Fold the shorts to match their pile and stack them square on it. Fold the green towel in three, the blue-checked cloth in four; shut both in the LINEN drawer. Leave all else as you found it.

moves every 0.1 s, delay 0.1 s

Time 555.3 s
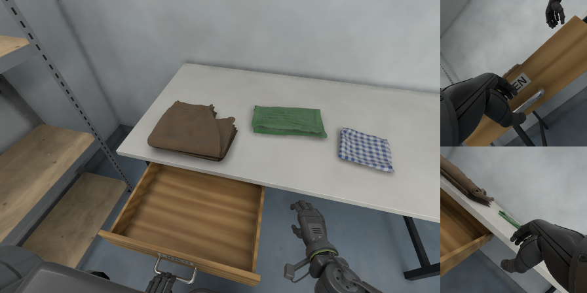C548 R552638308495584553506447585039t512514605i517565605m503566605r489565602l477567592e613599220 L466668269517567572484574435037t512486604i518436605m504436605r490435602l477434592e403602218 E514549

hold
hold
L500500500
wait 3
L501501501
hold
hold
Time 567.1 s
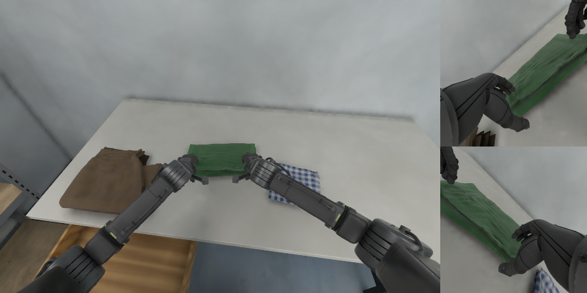C545 R523648367494598521492478597057t513507605i517575606m503577605r490577602l477578590e584604283 L475648364505598521497522402060t513497605i518424605m504423605r490423602l477423591e426615272 E500546

R499517511t500502500m500499500r500498500l500498501 L501516512t500494499i500504500m500504500r500502500
R499516505499500498500t500498500m500498500r500499500 L501515506499500502500t500505499i500499500m500501500
R499514502 L500514502
R500509500 Lt500504500
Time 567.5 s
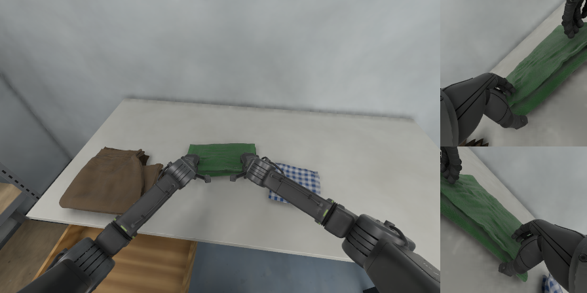C545 R522654372497598520492479597056t513506605i517574606m503575605r490575602l477576591e578604286 L475654370502598521496521402053t513492604i518427605m504426605r490426602l477424591e430614275 E500546

R500504499500500499500 L500504499
hold
hold
hold
hold
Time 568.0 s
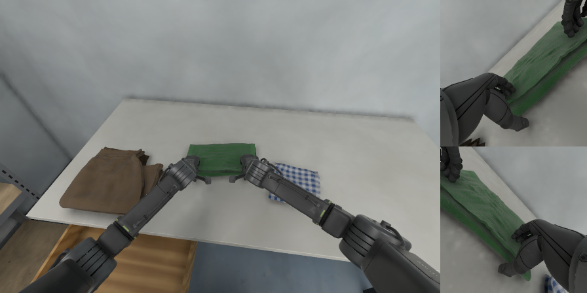C545 R523656372498598520491480598056t513506605i517574606m503574605r490575602l477576591e577605286 L475656370501598520496520402056t512495604i518426605m504426605r490426602l477424591e431614275 E500546

hold
L500498499
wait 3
R500500500499500500500t500501500i500499500m500497500r500498500l500498500 L500500500499500500500t500498500i500502500m500502500r500502500l500502501
R500500501t500502500m500499500r500495500l500496500 L500500501t500494500i500503500r500506500l500506501
R499500502t500512499i500495500m500497500l500496500 L500500502t500498500i500502500r500501500l500504500
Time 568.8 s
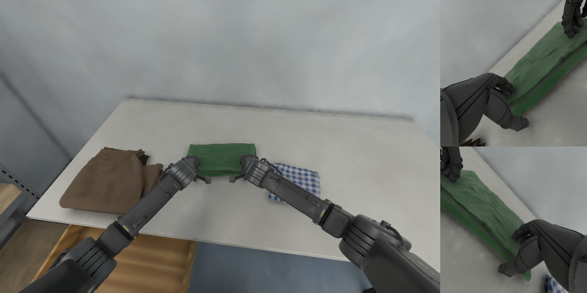C545 R523656372498598520491480598056t513506605i517574606m503574605r490574602l477575592e577605286 L475656370501598520496520402055t513495604i518427605m504426605r490426602l477424591e431614276 E500546

R500499503t500503500i500497500m500495500l500497500 L500499503t500495500i500505500m500505500r500505500l500504500
R500499503502500500500t500503500i500497500m500495500r500497500l500497500 L500499503501500500500l499502500
R500499502503500500500t500502500i500496500m500495500r500495500l500496500 L500499502503500500500t500495500i500505500m500505500r500505500l500504500
R500499502504500500500i500496500m500495500 L500499502504500500500t500499500i500501500m500502500r500504500l500504500
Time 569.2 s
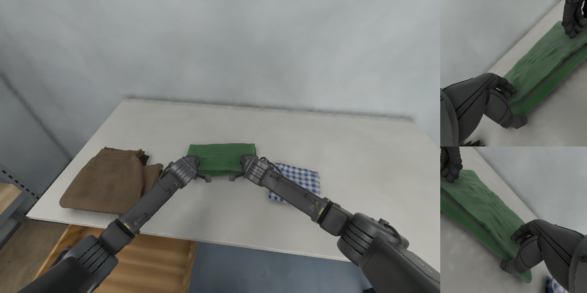C545 R522656373498598520491480598046t513511605i517570606m503569605r490569602l477570592e576604287 L475656371501598520496520402045t513489604i518432605m504431605r490432603l477430592e432614277 E500546

R500499502504500500500t500504500i500496500m500495500r500495500l500496500 L500499502504500500500t500493500i500504500m500502500r500505500l500505500
R500500502504500500500t500503500i500495500m500496500 L500500502504500500500t501482497i500510499m500505500r500504500
R499500501505500501500t500508498i500495499r500495500l500495500e499500500 L500500502505500500500t502471492i500516497m500508498r500504500l500503500
R499500501506500501500t501520495i500489498m500495499r500495500l500495500 L500499501506500500500t503473491i500516496m500510498r500505500l500505500
